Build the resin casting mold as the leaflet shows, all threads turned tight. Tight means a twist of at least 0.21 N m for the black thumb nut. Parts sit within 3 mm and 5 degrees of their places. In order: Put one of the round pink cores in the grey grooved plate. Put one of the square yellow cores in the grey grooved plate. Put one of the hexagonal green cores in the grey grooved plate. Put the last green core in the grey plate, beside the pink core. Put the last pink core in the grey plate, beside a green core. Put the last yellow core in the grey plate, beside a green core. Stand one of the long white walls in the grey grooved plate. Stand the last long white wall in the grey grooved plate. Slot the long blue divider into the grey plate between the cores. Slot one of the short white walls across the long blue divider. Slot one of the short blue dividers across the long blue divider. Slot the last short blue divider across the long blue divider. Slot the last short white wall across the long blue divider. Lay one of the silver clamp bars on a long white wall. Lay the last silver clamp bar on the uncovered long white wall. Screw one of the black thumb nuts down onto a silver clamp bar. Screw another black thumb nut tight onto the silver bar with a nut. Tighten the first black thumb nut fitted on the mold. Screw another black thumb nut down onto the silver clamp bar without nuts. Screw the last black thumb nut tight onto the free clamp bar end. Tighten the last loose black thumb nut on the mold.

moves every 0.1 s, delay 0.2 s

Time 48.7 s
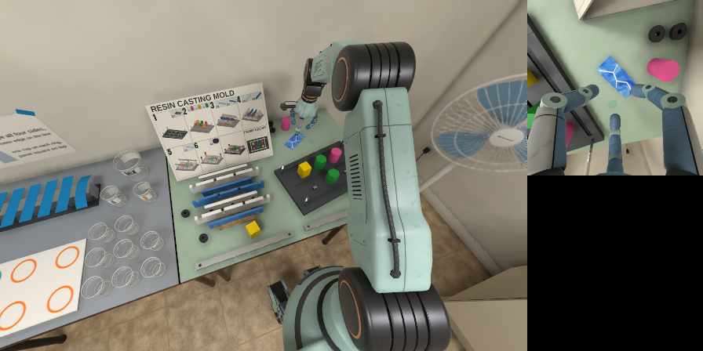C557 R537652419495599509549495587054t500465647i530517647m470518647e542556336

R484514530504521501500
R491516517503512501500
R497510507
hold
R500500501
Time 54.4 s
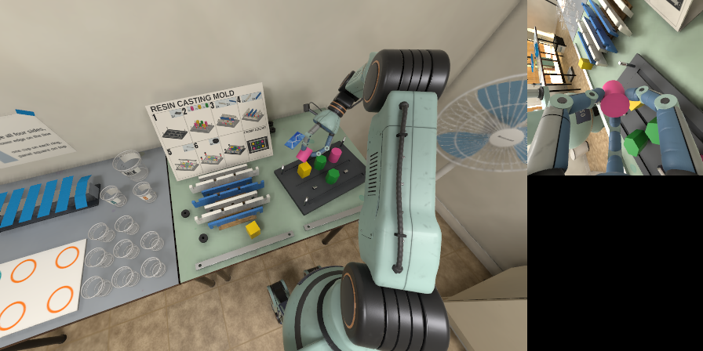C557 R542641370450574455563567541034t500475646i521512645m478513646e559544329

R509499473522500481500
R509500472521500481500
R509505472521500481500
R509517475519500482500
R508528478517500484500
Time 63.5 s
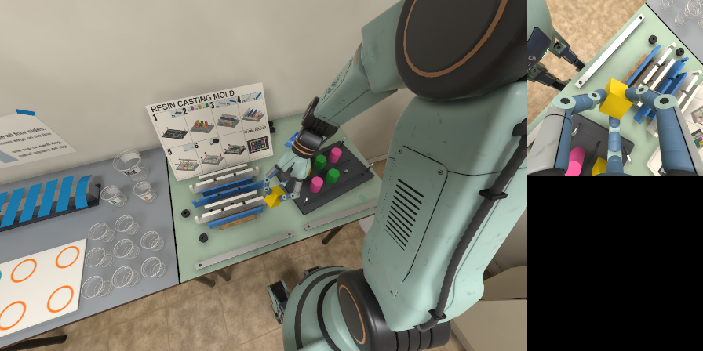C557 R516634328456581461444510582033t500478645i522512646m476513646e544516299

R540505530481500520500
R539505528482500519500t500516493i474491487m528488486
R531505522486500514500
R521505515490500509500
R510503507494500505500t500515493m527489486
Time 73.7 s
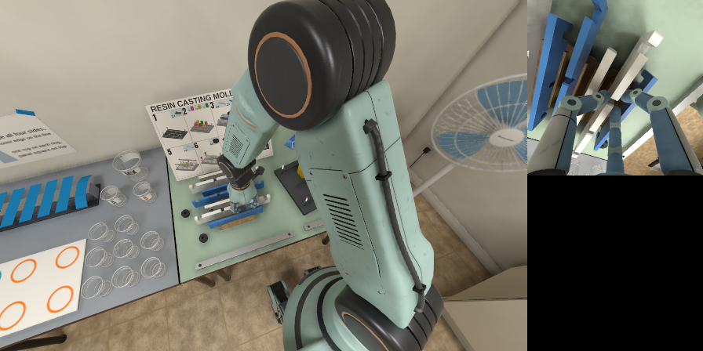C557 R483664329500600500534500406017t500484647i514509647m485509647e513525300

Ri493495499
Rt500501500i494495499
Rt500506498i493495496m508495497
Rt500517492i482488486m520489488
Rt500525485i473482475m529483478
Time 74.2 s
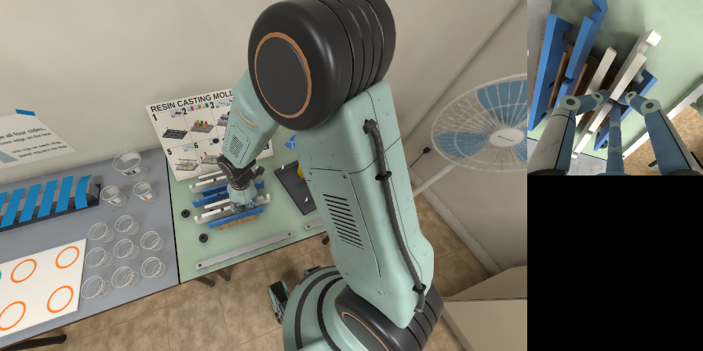C557 R483664329500600500534500406013t500482647i508506648m486507646e513525300

Rt500527483i474481475m526484479
Rm526484478
Rt500525485i473482475
Rt500522487i476484478m523485481
Rt500517491i481487484m517489487
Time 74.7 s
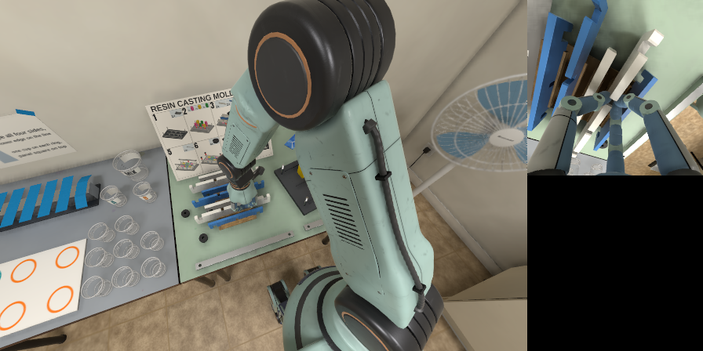C557 R483664329500600500534500406003t500485645i504505645m494505644e513525300

R500498500
R500491500
R500482500
R500466500500501500500
R501452501500503500500
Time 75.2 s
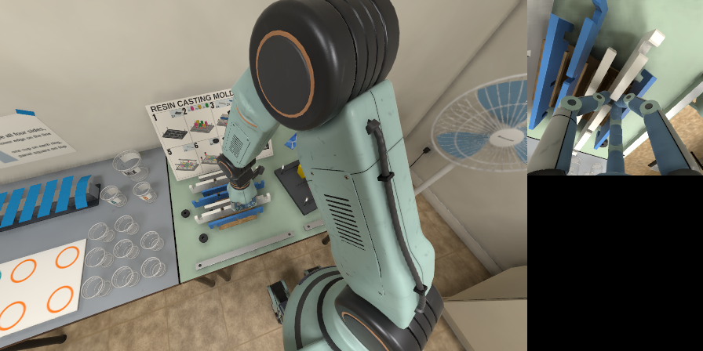C557 R483661329500600500534500406004t500485646i504505645m494505644e515523297

R507448506500510499500t500520489i478485482m520487485
R515452513500521499500t500523487i476484478m523486482
R524467522500534499500t500525485i473482475m525484479
R532482529500545498500
R535492533501550498500m525484478
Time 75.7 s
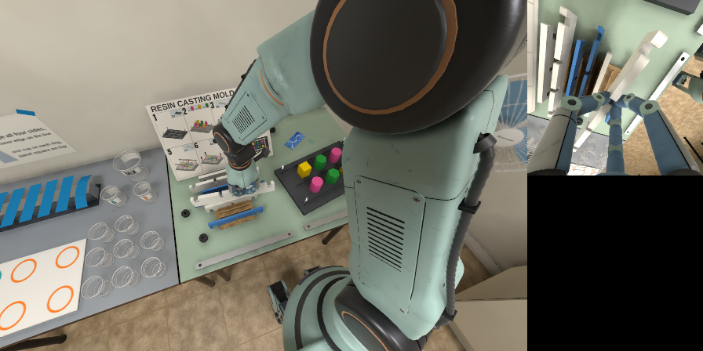C557 R488637333500600501510501401003t500485646i504505645m494505644e528512286

R536498532502551498500i474482475
R537501532502552498500
R537501532502552498500
R537500533503552498500
R537501532503551498500
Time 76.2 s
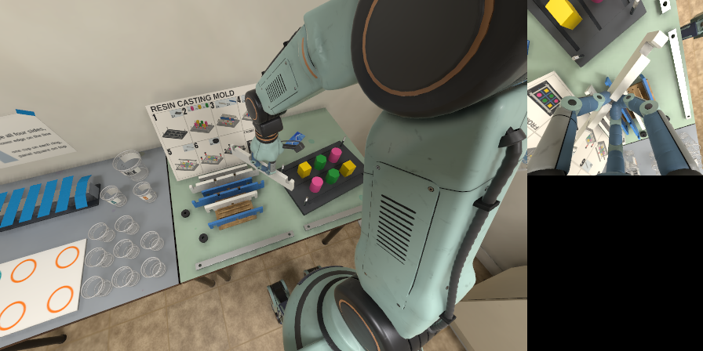C557 R508634350503600500425503434003t500485646i504505645m494505644e534513292

R537501532504552499500
R536500532504552499500
R536499532504551498500
R536502532504551498500
R534511530504548499500
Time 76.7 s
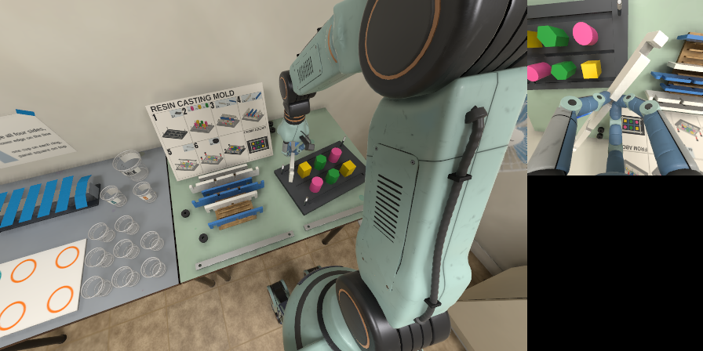C557 R528634368506600501404505526003t500485646i504505645m494505644e538518301

R530518526504542499500
R521521518503530499500
R512519510502518499500
R505511504
R501503501501502499500
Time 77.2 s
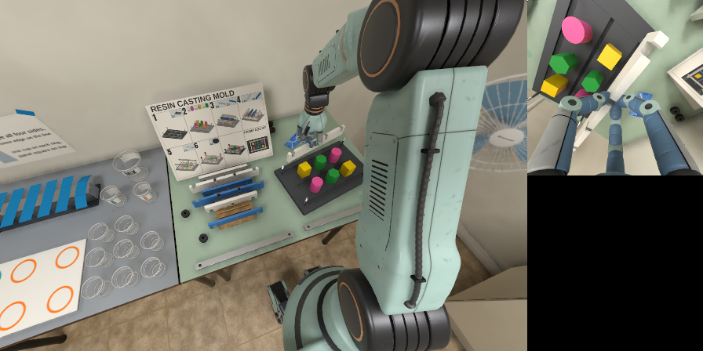C557 R544642381508600501447503585003t500485646i504505645m494505644e542526313

hold
hold
hold
R498501501497498499500
R496504502494497498500
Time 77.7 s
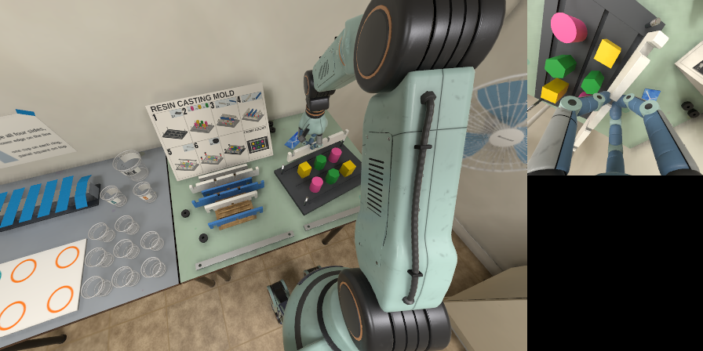C557 R545643382509600502451503587003t500485646i504505645m494505644e542526313

R496513502495498498500
R498521502497499499500
R500527501
R500529500
R500522499
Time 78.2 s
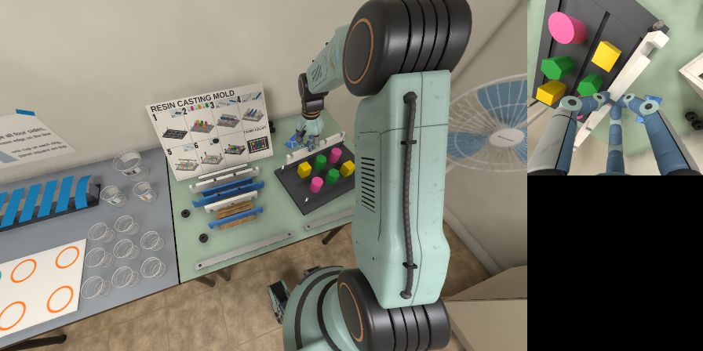C557 R543650382511599495449510585003t500485646i504505645m494505644e541533320

R500513500
R500506500
hold
hold
hold
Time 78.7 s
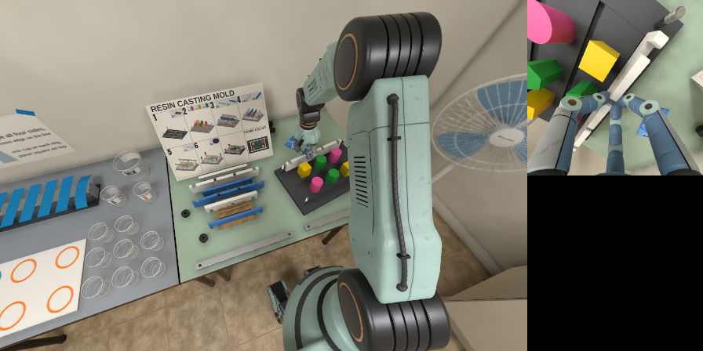C557 R543659382511599495449510585003t500485646i504505645m494505644e540537323

hold
R501501500
R501503500
R500503500
R500503500500499500500
R500504500
R500505500
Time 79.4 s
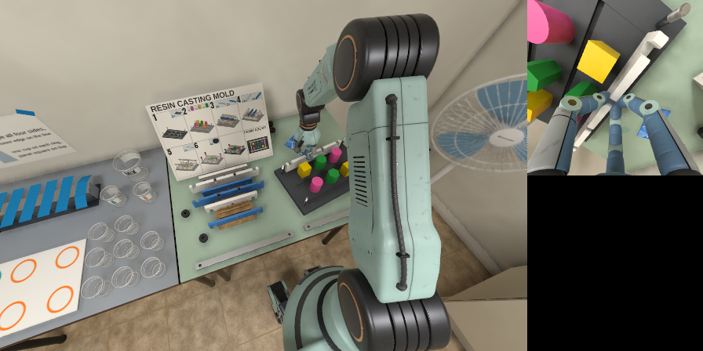C557 R544660382511599495448510585003t500485646i504505645m494505644e540537324

R500503501
hold
R499500501
R499500502
R501501501
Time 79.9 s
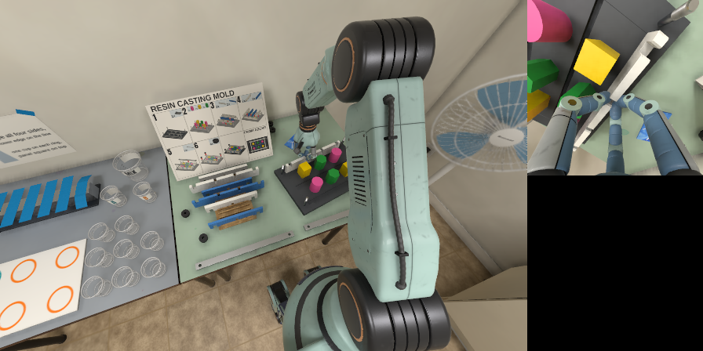C557 R543662383511599495448510585003t500485646i504505645m494505644e540538325

R503501500502500500500
R503500500503500500500
R503500500503500500500
R502501500502500501500
R502502499502500501500
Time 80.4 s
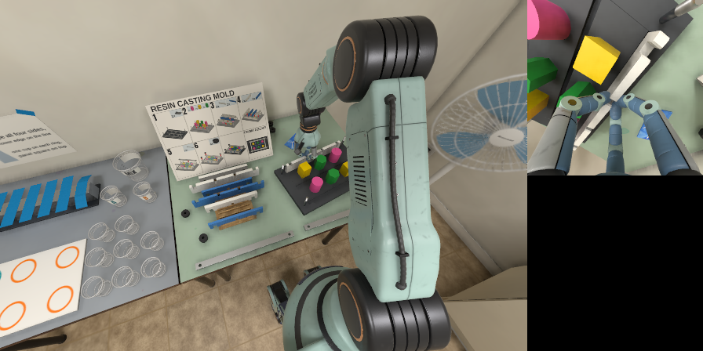C557 R544662383511599498448507585003t500485646i504505645m494505644e541537324

R502502499502500501500
R502502499502500501500
hold
hold
hold
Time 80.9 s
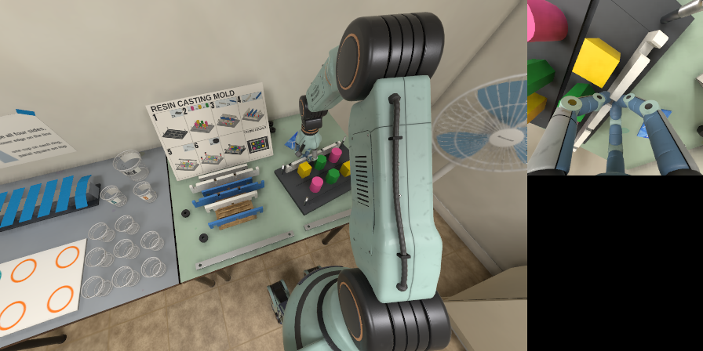C557 R545663383509600501448503585003t500485646i504505645m494505644e542536323

R502501500t500522487i477484478m522486481
R503501499t500512493i490492490m510493492
Rt500499499i508502499m494502501
R502501499t500494501i514505502m488505503
Rt500493501i514505502
Rt500494501i513504503m489504503
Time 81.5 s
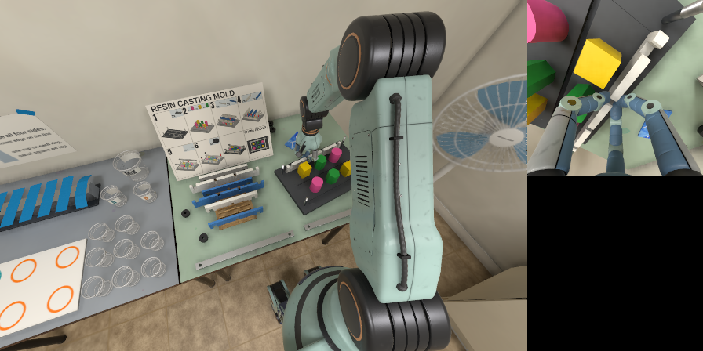C557 R545663382509600501448503585007t500484645i506507644m493506643e542536323

Rt500497500i507502501m495502501
Rt500501500i501500500m498501500
hold
Rm501500500
hold
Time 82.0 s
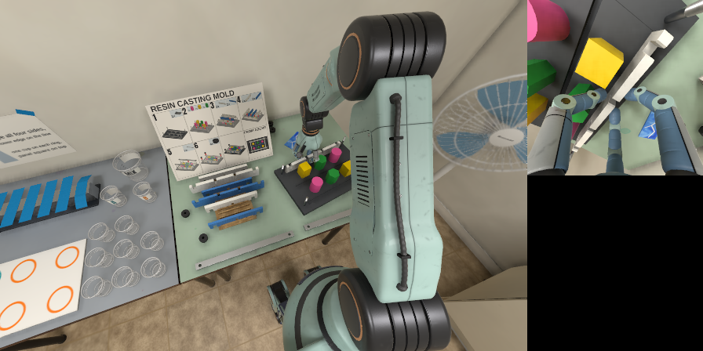C557 R545663382509600501448503585027t500479646i520511646m481510646e542536323

hold
R500493500
R499484500i499500500
R493472498
R484466496500501500500t500499500i500500501m499500500
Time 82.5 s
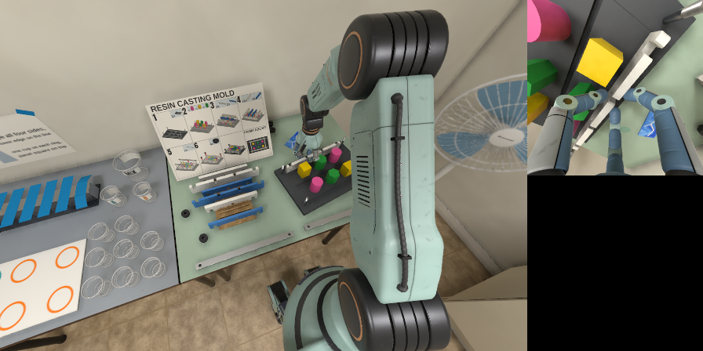C557 R545660382509600501448503585026t500479646i519511646m482510646e542534321

R470471492500503501500i501500500
R458481488500504502500
R450491487500504502500
R448498486499504502500
R447500485499504502500
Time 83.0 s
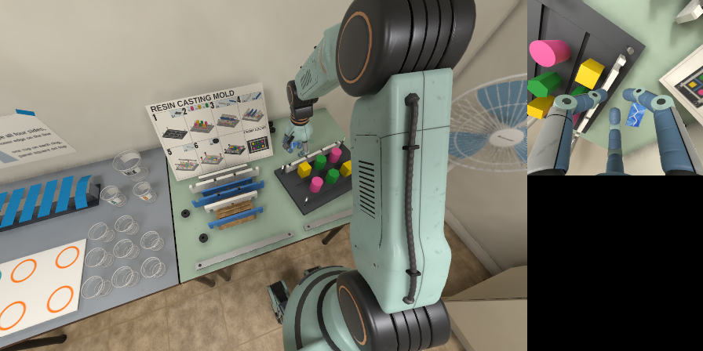C557 R527648377507600502452502588027t500478646i519511646m481510646e535527313

R446500486500504502500
R446500486500505503500
R447500486500505503500
R448500486500504502500
R448503485499504502500
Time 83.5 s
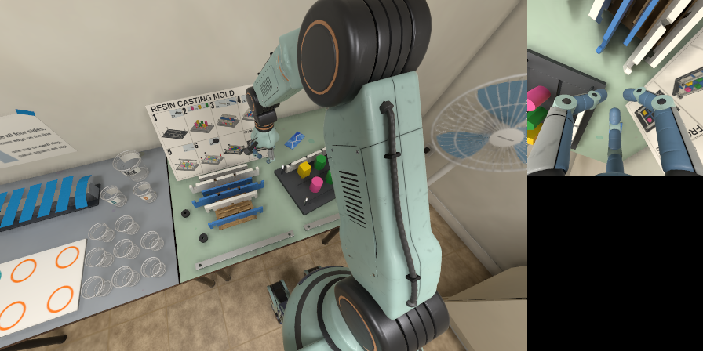C557 R497648369504600501460501592027t500478646i519511646m481510646e523528310

R452512487499504503500
R458520489500503503500
R471521492500502502500
R485517496500501501500
R494510499500501501500
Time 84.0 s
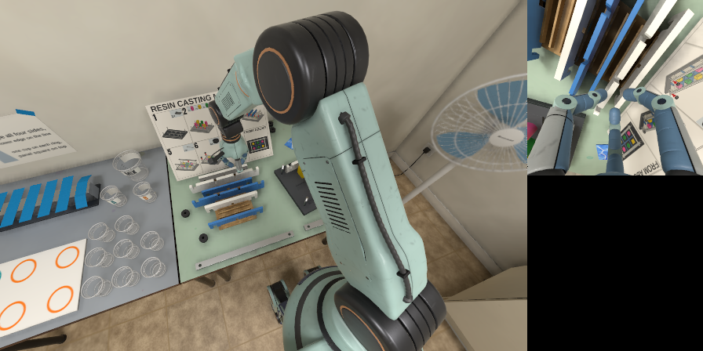C557 R473655362501600500466500594027t500478646i519511646m481510646e512534310

hold
hold
hold
hold
R500503500
R501506500
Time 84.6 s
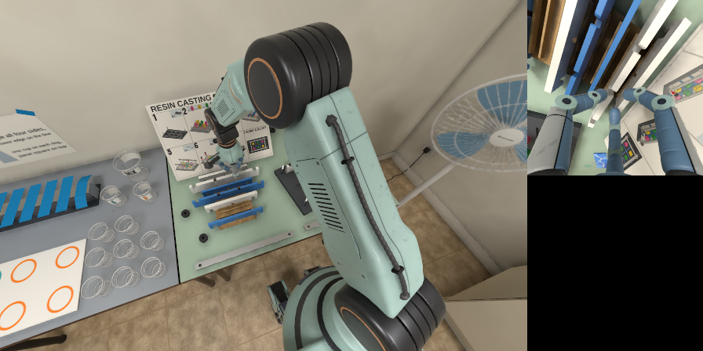C557 R472657362500600500467500594027t500478646i519511646m481510646e510536311

R501511500
R500514500
R500512500
R500507500
R500504499
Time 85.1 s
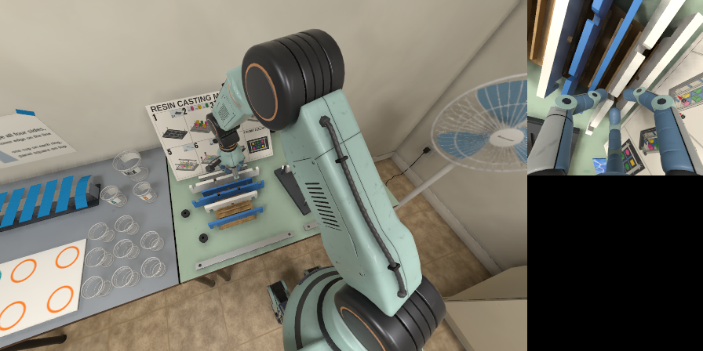C557 R472663362500600500467500594027t500478646i519511646m481510646e509539313

hold
R500500500
Rt500505500i496498500m504498500
hold
Ri496498500m504498500
Rt500505500i496498500m504498500
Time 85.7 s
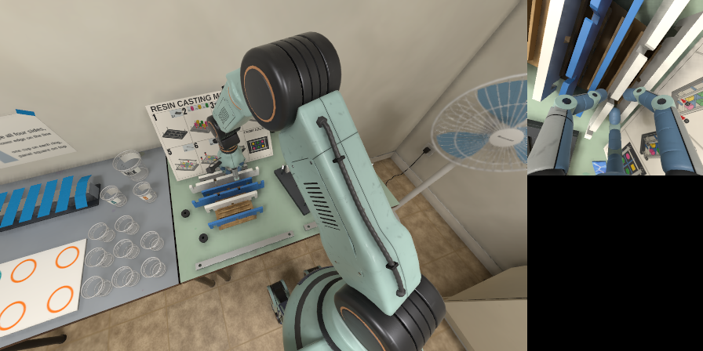C557 R472664362500600500467500594024t500480646i518510646m482510647e509539313

Rt500505500i496498500m504498500
Rt500499500i496498500m505497500
Rt500499500i495497500m500500499
Ri495496499m499500499
Ri495496500
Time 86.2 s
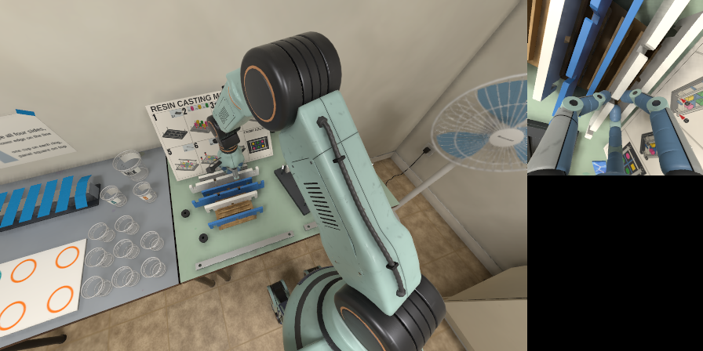C557 R472663362500600500467500594015t500483647i513508647m487508647e509539313

Ri495496499
Ri495496499
Rt500501499i494496499
Rt500511495i487492492m511493494
Rt500521489i477485482m522487486
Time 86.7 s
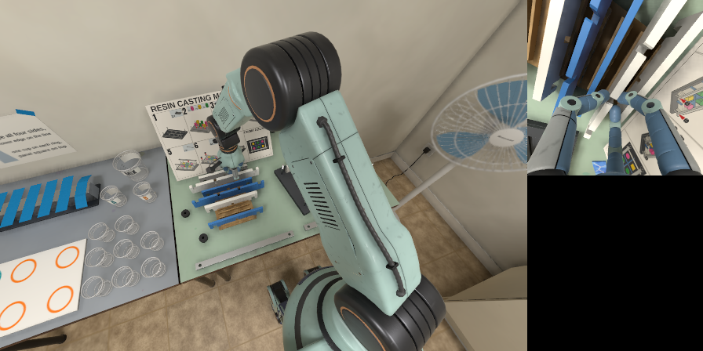C557 R472663362500600500467500594014t500482647i509506648m486509646e509539313

Rt500528483i471481471m529483477
Ri475481475m525485480
Ri475482475
Rt500525485i476483476
hold
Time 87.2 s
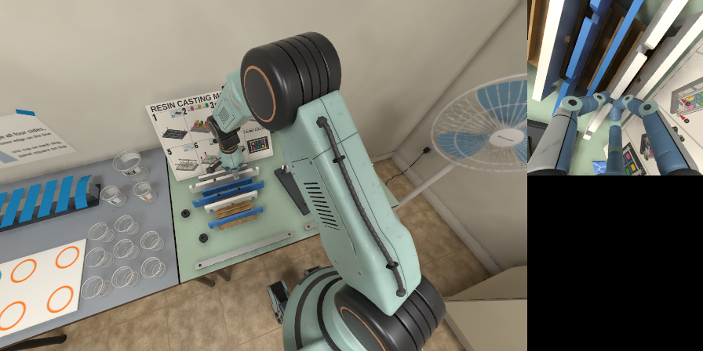C557 R472664362500600500467500594003t500486646i501504644m492506643e509539313

R500498500
R500491500
R500481500
R500465500
R502453499500502500500
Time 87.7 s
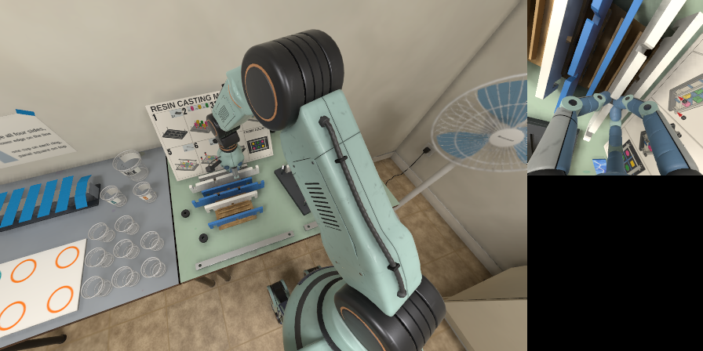C557 R472660362500600500467500594003t500486646i501504644m492506643e510537312

R512451498500511500500
R524459496500521500500
R538475493500534500500
R549489491501545499500
R555496490501550499500
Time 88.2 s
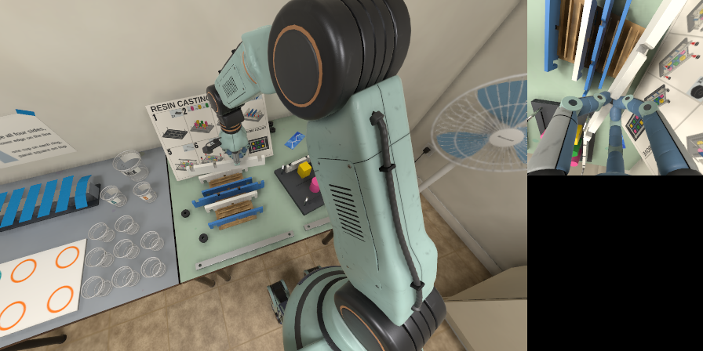C557 R482638360500600501498499600003t500486646i501504644m492506643e521523302

R556499489501552500500
R556500489502552500500
R556500489502552500500
R556500489502552500500
R556500490502551500500
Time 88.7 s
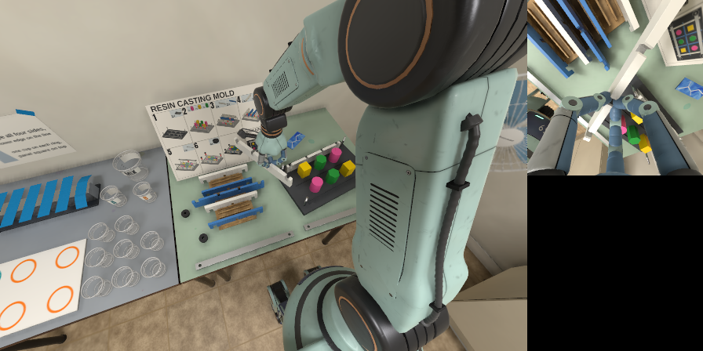C557 R513637354501600504582497558003t500486646i501504644m492506643e534514294

R556499490502552501500
R555499489502552501500
R555500489502551501500
R555501490502551501500
R553503491503549501500
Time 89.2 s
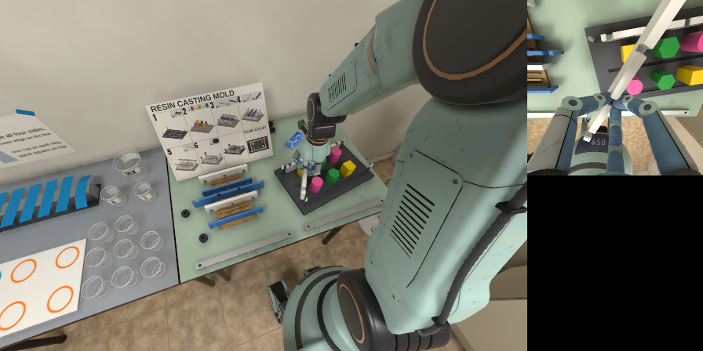C557 R544637349502600506593500464003t500486646i501504644m492506643e544510287

R547506492503543501500
R533512494502530501500
R518515497501516500500
R507510499500507499500
R502503500
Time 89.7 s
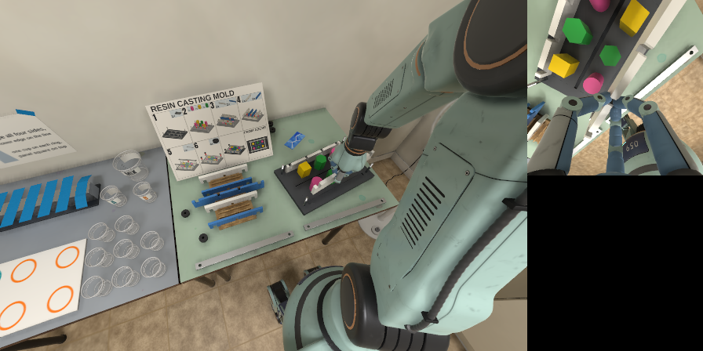C557 R565642345503600508551505414003t500486646i501504644m492506643e550510289

hold
hold
hold
R498503499502500503500
R498506498504500505500
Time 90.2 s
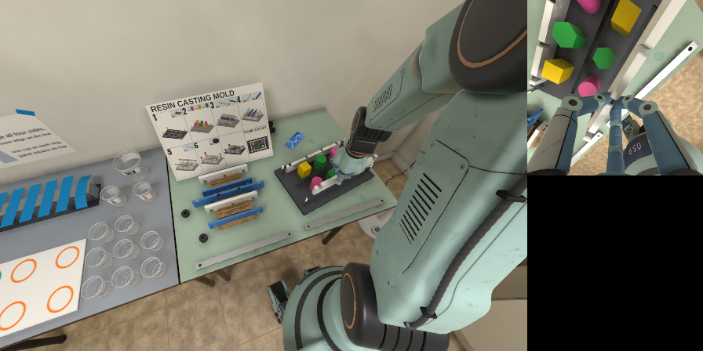C557 R565643345504600508549505413003t500486646i501504644m492506643e550511289

R499514498
R500522499501500501500
R500527500
R500528500
R500521499
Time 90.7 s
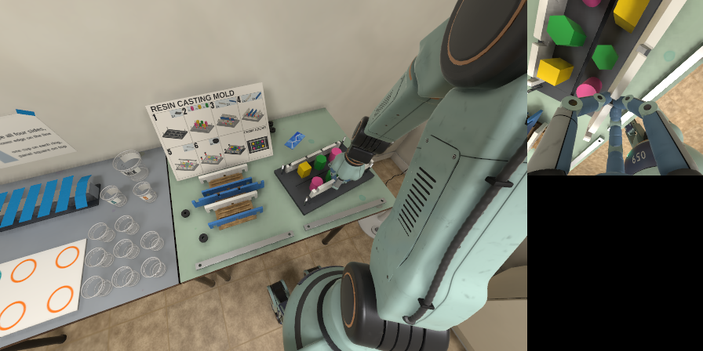C557 R565652344499599511549510413003t500486646i501504644m492506643e552514296

R500513499
hold
R500501500
hold
hold
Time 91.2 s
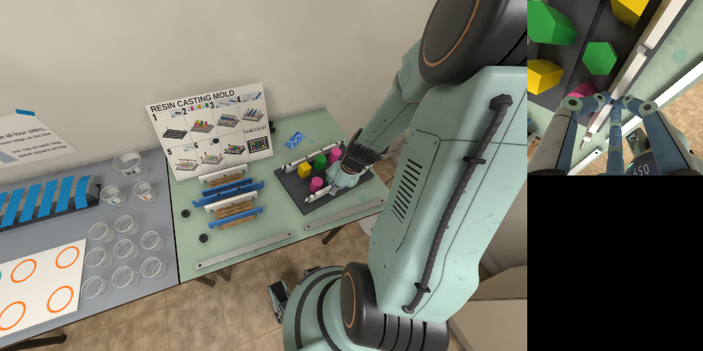C557 R565659344499599511549510413003t500486646i501504644m492506643e554518302

hold
R500501500
R500503500500500501500
R500503500
R500503499
R500504499
R500505499
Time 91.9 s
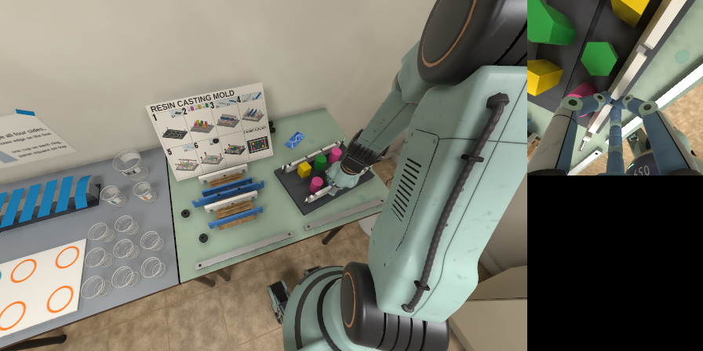C557 R565660344498599511549511413003t500486646i501504644m492506643e554519304

hold
R500501499
R501500499
R501500499
R502500500
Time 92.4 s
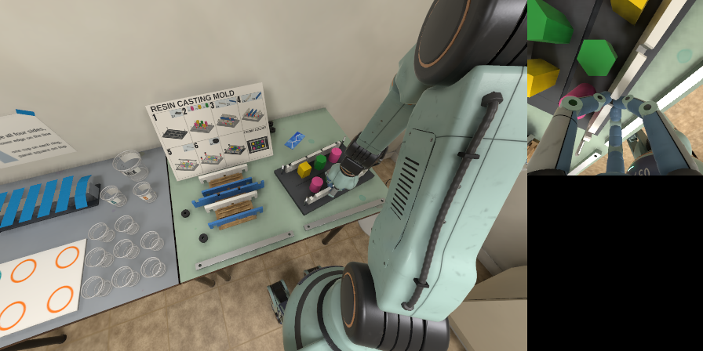C557 R565662344498599511549511413003t500486646i501504644m492506643e554519305

R502501502499500498500
R502501503498500498500
R501501502498500498500
R500501501498500498500
R500502502
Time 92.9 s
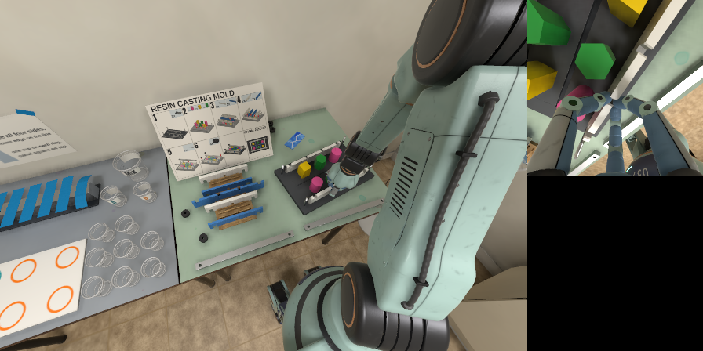C557 R566662344500600509549508413003t500486645i501504644m492506643e554520306

R499502502498500499500
R499502502498500499500
R500501501499500499500
hold
hold
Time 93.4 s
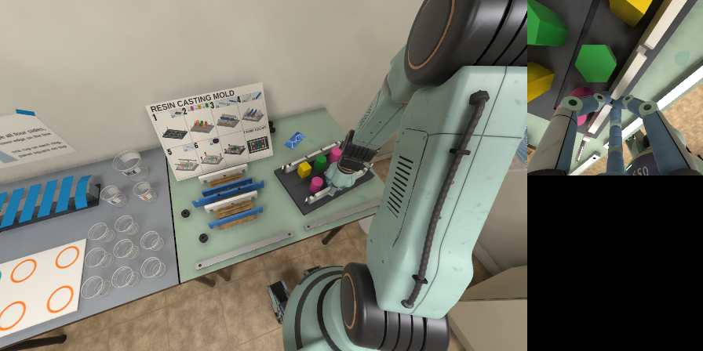C557 R565663345502600506549504413003t500486645i501504644m492506643e553521307

R500501500i476483477m524485481
Rt500517490i485487485m517489488
Rt500504497i502498497m503497498
Rt500494501i515505502m492504503
Rt500493501i516506503m490505503
Rt500494501i516505503
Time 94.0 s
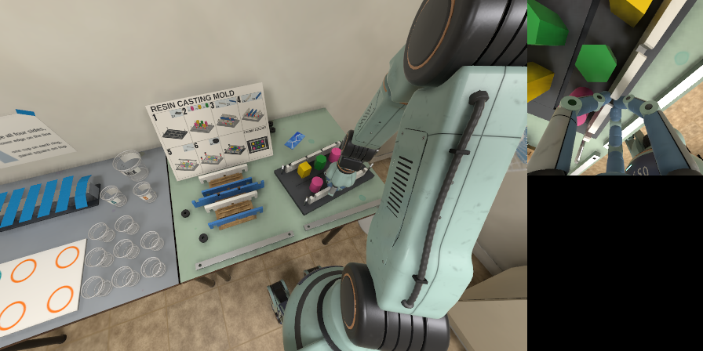C557 R565663345502600506549504413007t500484646i505506644m491506643e553521307

hold
Rt500499500i503501500
hold
Rt500501500i499500500
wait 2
R500491500
R498482500500499500500
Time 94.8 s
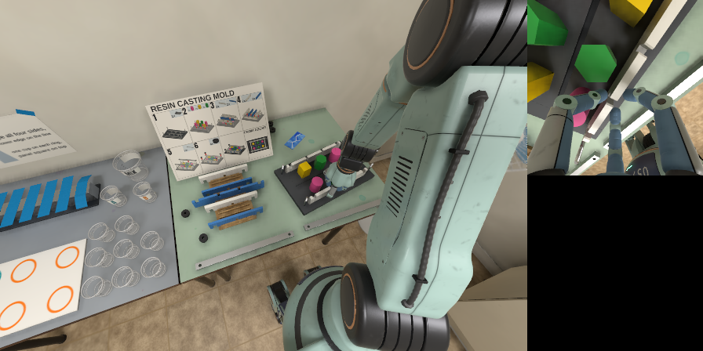C557 R565663345502600506549504413026t500479647i519511646m482511646e553521308

R490474500500491500500
R480472500499481499500
R465480500498467499500
R453492501498456499500
R446498501498450498500t500504498i495497498m504497498
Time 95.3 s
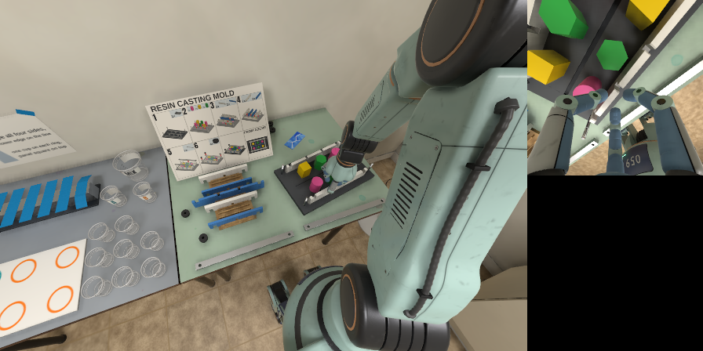C557 R559652345502600506566503425026t500479647i519511646m482511646e548515297

R444500501498448498500t500501500i499500500m499500500
R444500500498448499500t500504499i494497498m505497498
R445501500498448500500t500507497i491495495m510495495
R444501501498448500500t500510495i487492493m513492493
R443501500498447500500t500497501i504502502m497502502
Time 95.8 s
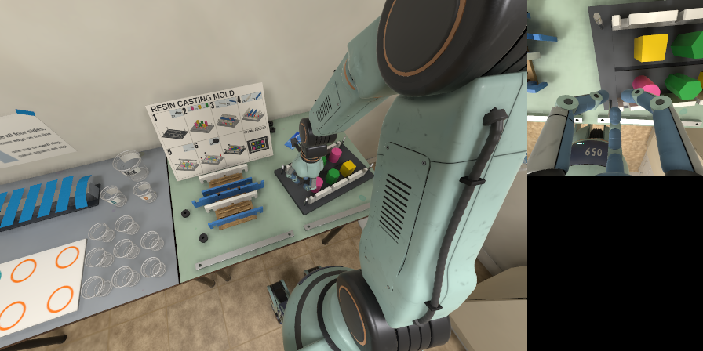C557 R529651345503600504599497511020t500482646i515509645m484509645e537515297

R443501500498447501500
R444500501498448501500t500492504
R444500501498447500500
R445501501498448501500
R448504500498451501500
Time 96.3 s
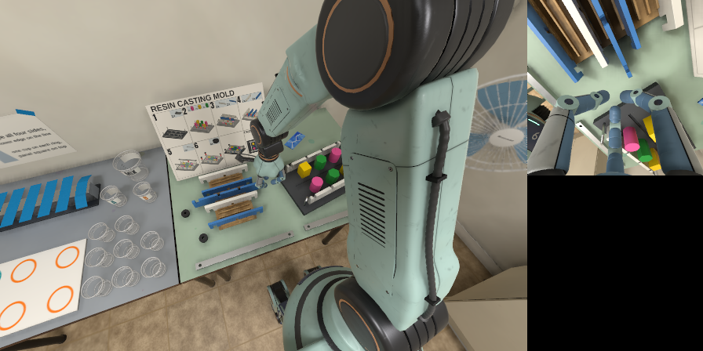C557 R498651345501600502545498589021t500481646i516509646m484509646e524520299

R453508500499456501500
R467513500500469501500
R482515500500482501500
R493510500499493501500
hold
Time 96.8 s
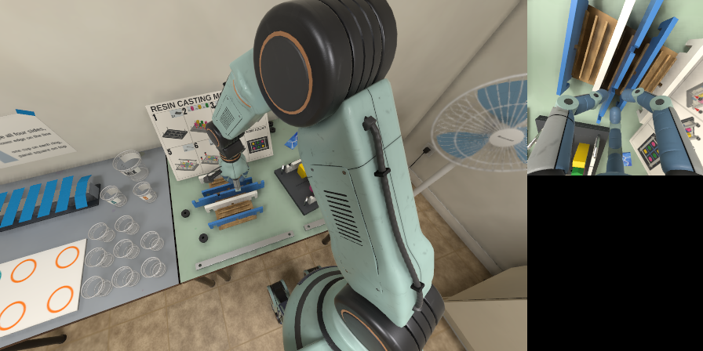C557 R475655345501600500470500595023t500480647i517510646m483510646e512528303

R500501500500500501500
hold
hold
hold
R500503500
